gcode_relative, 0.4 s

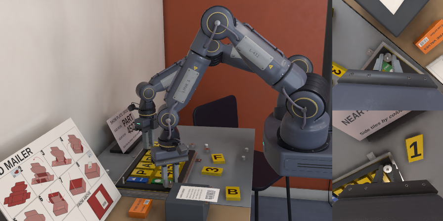R 629 -57 843, 0 0 -100, -38 -93 0, 24. L 469 253 843, 0 0 -100, 83 56 1, 23. Base. Camera 202 1341 1413, 23 -93 -28, -97 -23 -4

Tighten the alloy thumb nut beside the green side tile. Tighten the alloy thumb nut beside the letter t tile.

T1 G91 G1 X0.0 Y0.0 Z0.0 A-0.1 B0.0 C-48.0 S0.2
T2 G91 G1 X0.0 Y0.1 Z0.0 A-0.3 B-0.2 C-47.6 S0.3
